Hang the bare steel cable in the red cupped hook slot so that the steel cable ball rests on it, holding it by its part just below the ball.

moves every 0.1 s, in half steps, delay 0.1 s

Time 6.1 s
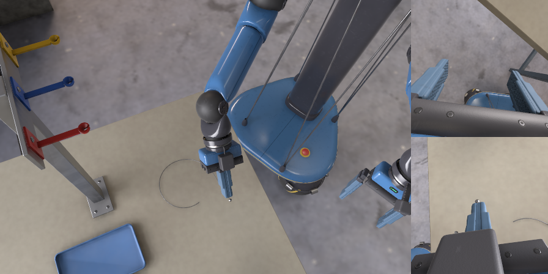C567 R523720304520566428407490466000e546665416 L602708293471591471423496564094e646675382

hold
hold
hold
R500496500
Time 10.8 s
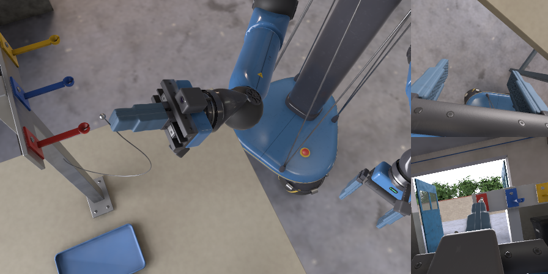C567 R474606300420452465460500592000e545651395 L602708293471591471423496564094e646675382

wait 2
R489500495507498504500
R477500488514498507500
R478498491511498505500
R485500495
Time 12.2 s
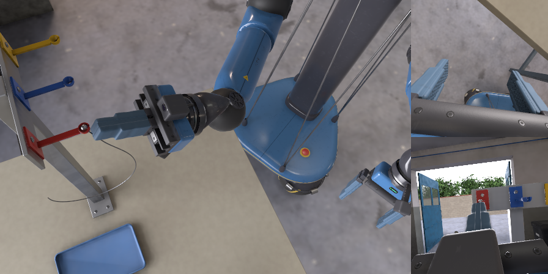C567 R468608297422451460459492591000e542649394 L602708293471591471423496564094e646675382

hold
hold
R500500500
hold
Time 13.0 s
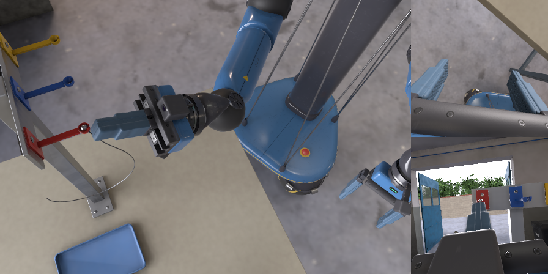C567 R468608297422451460459492591000e542649394 L602708293471591471423496564094e646675382

R500500500500500500516
hold
hold
hold
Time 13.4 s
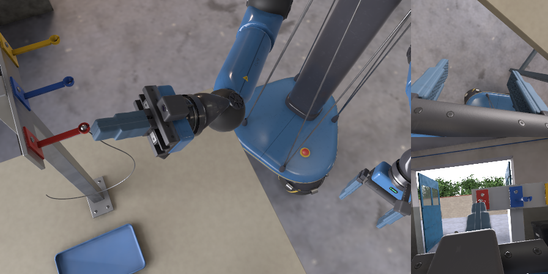C567 R468608297422451460459492591002e542649394 L602708293471591471423496564094e646675382

hold
hold
R502498501500500500512
R509500504
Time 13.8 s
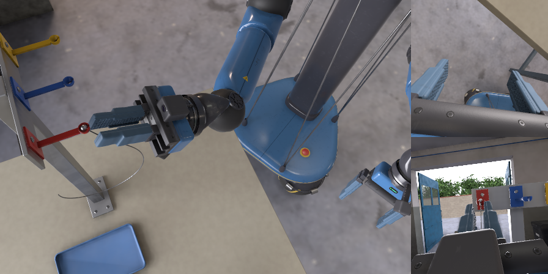C567 R468608297422451460459492591023e542649394 L602708293471591471423496564094e646675382

R520502510500500500518
R531504518
R546506525500500500528
R559510529
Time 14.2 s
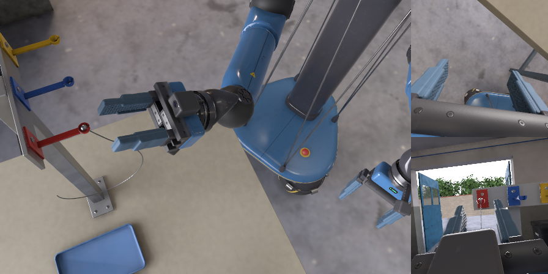C567 R473609300422452460459492591053e544652397 L601708293471591471423496564094e646675382

R565510535500500500534
R564508534
R555508529
R541506520
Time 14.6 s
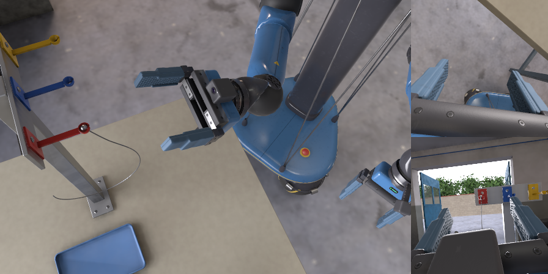C567 R487611307422452460459492591094e551660404 L602708293471591471423496564094e646675382

R527504513
R513502506
hold
hold
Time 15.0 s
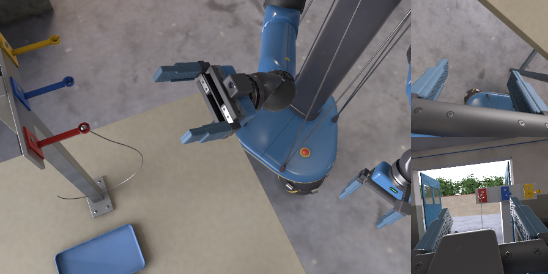C567 R492612310422452460459492591094e554662408 L602708293471591471423496564094e646675382

hold
hold
hold
hold
hold
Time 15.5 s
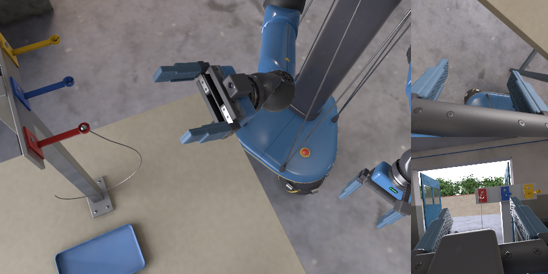C567 R492612309422452460459492591094e554662408 L602708293471591471423496564094e646675382

hold
hold
hold
hold
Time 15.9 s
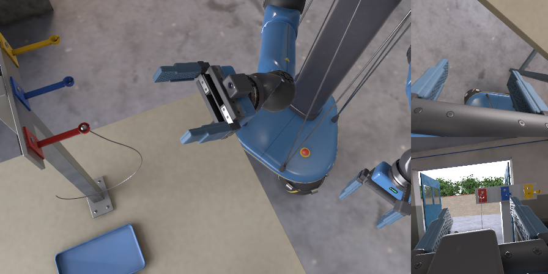C567 R492612309422452460459492591094e554662408 L602708293471591471423496564094e646675382

hold
hold
hold
hold
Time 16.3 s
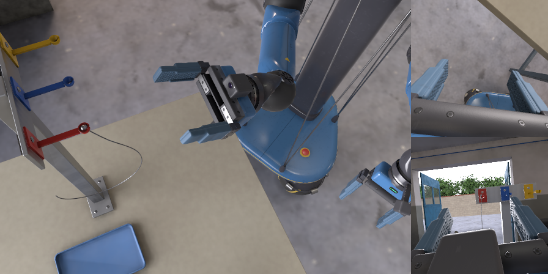C567 R492612309422452460459492591094e554662408 L602708293471591471423496564094e646675382

done
